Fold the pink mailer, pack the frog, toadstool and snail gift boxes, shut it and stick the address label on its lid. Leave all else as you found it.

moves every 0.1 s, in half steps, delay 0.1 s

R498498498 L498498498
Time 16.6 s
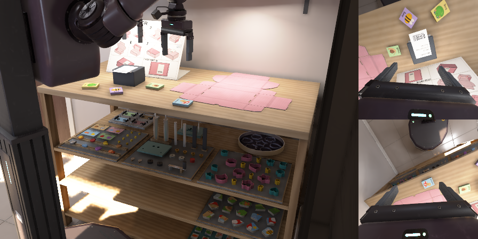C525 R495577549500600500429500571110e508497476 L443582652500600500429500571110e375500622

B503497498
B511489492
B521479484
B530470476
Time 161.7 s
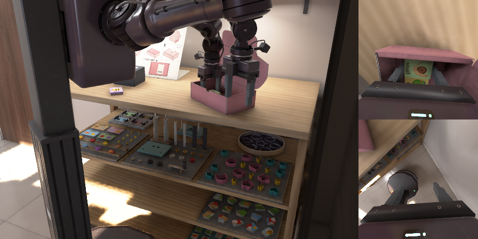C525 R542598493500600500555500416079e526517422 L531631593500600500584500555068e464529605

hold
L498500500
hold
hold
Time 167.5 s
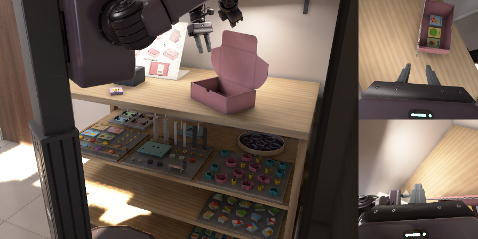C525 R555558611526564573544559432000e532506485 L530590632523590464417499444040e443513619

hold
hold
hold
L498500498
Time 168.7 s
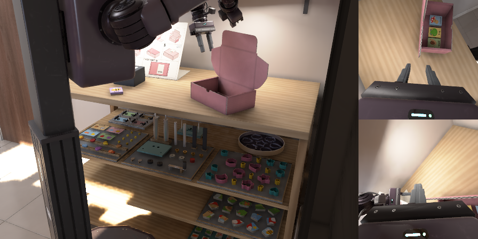C525 R554558611526564573545559432000e533506485 L530590632523591464417500445040e444513619

R496540496 L505506484
R496548496e506520510 L511514475
R496544496500502500500e503516512 L518520467
R496526496 L518520465502502500500
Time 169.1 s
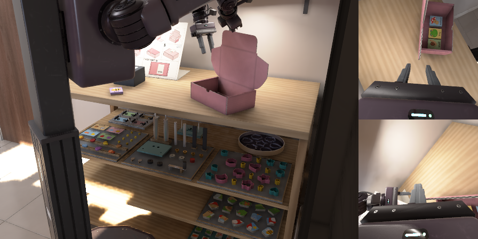C525 R554567611526564572544559432000e534509486 L533593629523591464417500445040e445514619

L514518467
R498502496 L511512475
L505508486
R500502498 L502504494
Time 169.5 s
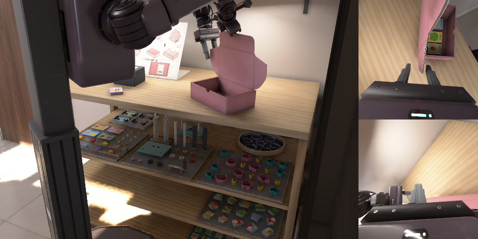C525 R554569611527564572544558432000e534509486 L536596623523591465416500446040e447516618

hold
hold
L496498498500500498492
hold
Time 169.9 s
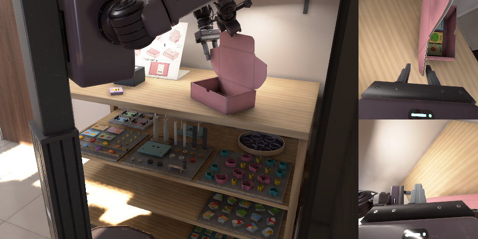C525 R554569611527564572544558432000e534509486 L536597623523591465416500446040e447516619

L498496498
hold
hold
L498500496500500500492
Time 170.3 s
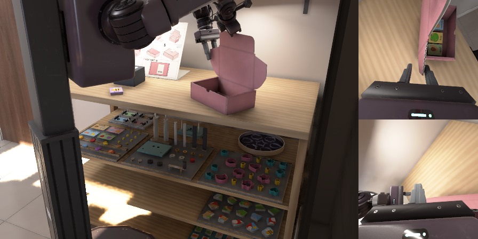C525 R554569611527564572544558432000e534509486 L536597623524591465416501446032e447516619

hold
L498498498500500500492
L498498498
L498498498500500500493
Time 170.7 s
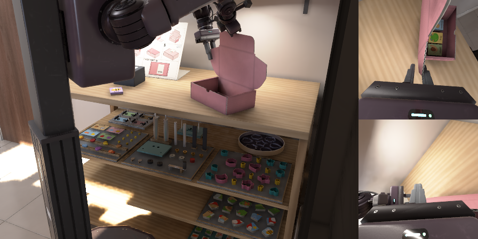C525 R554569611527564572544558432000e534509486 L536597623524591465416501446016e447516619

hold
L498498498500500500497
hold
L498498496500498500497
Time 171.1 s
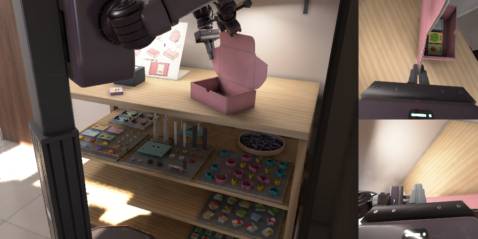C525 R554569611527564572544558432000e534509486 L536597623524591465416501446003e447516619

hold
L498498496500500502500
hold
hold
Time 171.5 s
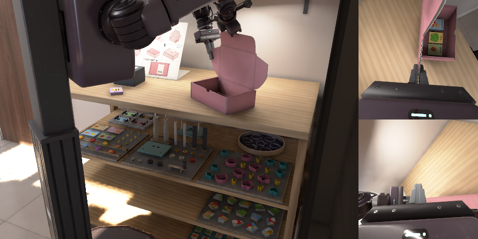C525 R554569611527564572544558432000e534510486 L536597623524591465416501446002e446516619

R481490485
R461482474
R446484463
R440498457
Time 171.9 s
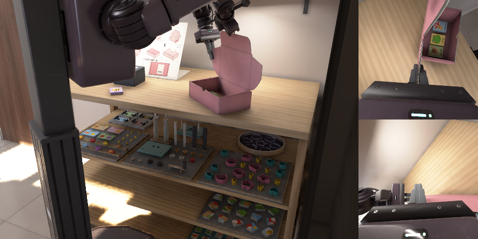C525 R549567608527564572544558432000e534508482 L536597622524590465416501446002e446516619

R444522461
R452542468e504508492
R467562476e506518500
R483574485e510530508
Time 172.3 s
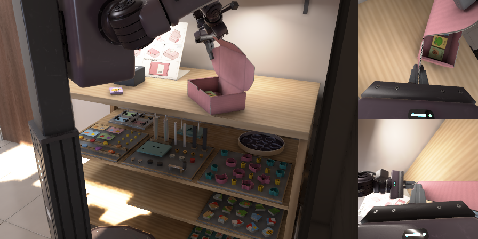C525 R538572601527563573544559433000e535509479 L536597622524590465415502447002e446517619

R504578494e511538517
R520574505e509538520
R529560515
R533546520
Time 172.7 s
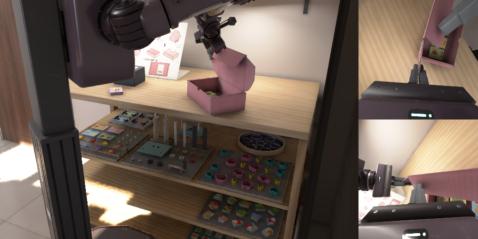C525 R540586602527563573544559433000e537516483 L536597622523591465416501446002e447517618

R523522515
R506506500
R489488483
R477470471500500500500
